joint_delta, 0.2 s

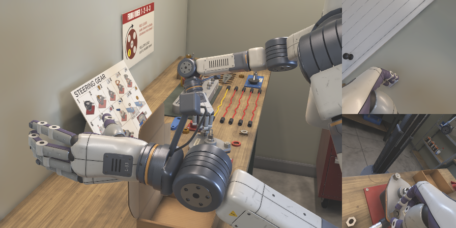R joints 54 30 -61 46 89 -101 -134, 531 -290 111, 0 0 -100, -81 59 0, 7, tips 14 31 124, 16 61 126, 7 43 74, -10 41 66, -21 39 59. L joints -33 18 49 135 54 -24 75, 399 467 458, 91 -40 3, -40 -91 -9, 96, tips 15 12 123, 21 -106 124, 4 -106 125, -13 -107 122, -28 -104 102. Torso joints 928. Base. Camera -20 886 725, 46 -79 -39, -86 -51 2

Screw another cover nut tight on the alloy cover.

R443565561589558605713493t503524491i504477490m500500497r500500497l500500497 L501500502502499497502500 T499 B500500500
